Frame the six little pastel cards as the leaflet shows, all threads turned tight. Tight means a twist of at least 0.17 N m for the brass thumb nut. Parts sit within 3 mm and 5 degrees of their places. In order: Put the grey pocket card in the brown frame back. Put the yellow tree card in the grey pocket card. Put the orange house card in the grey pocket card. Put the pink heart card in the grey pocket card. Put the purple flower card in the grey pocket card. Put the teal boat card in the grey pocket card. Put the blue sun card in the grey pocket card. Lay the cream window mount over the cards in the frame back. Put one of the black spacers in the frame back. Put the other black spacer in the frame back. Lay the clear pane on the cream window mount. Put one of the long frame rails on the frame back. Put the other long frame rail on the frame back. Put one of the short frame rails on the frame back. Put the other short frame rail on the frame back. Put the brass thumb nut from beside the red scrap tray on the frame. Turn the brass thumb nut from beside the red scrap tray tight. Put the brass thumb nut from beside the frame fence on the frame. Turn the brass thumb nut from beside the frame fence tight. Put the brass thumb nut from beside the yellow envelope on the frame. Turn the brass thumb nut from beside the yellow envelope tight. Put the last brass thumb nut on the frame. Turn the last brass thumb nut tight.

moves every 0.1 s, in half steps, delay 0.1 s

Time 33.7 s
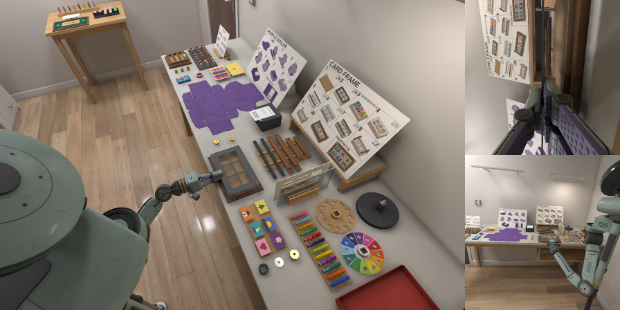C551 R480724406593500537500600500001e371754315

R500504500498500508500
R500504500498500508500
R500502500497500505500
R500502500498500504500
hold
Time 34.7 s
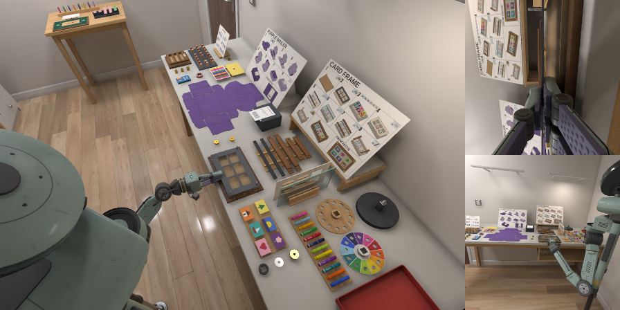C551 R480725405593506537494600498001e369752317

R499498497500500500510e465472517
Re479482512
R500498500500500500505
hold
hold
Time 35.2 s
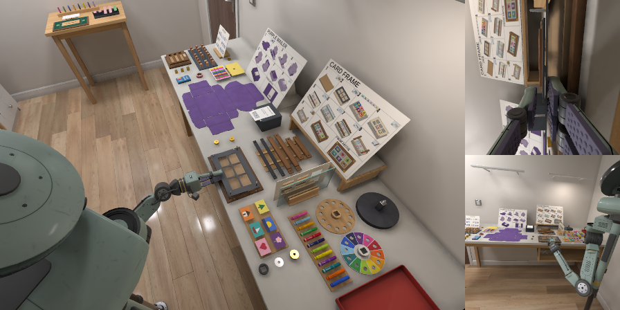C551 R480725405593506537494600498010e362746320

R494500499
R487498496
R483498494e484484488
R484500492e476478491
R484500492e474474494
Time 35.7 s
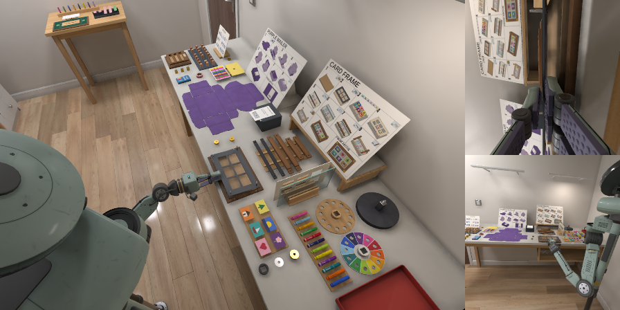C551 R477724404593506537494600498005e361745319

R487500494e479480497
Re487486498
R498500499
hold
hold
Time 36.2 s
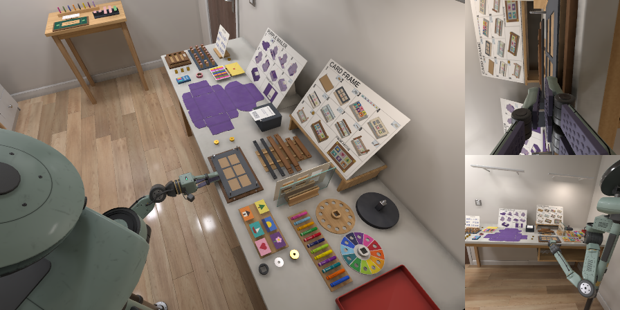C551 R475724403593506537494600498005e356740318

R497480501
R495462502499500502500
R490458511496502509500
R483462525493500519500
R479466534489500528500
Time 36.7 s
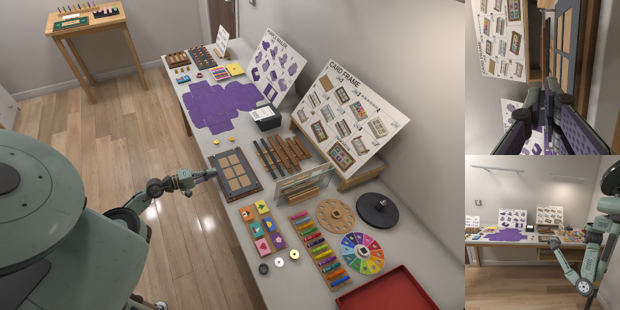C551 R473717405593511536490599496005e354737322

R480470537486498533507
R494472526485498535500e470402599
R511470510485498537514
R531472491485498535500
R543472479486498533509
